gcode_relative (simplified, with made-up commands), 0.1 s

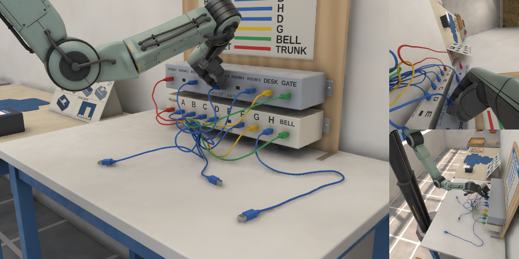R 641 -303 178, 59 -20 -78, 40 91 7, 2, tips 18 38 149, 23 65 150, 8 54 76, -13 51 68. Base. Camera -422 -690 366, 88 38 -27, 39 -92 -2

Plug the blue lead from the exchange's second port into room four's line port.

G91 G1 X-0.5 Y-2.2 Z-0.6 A0.1 B0.1 C0.5 S0.0
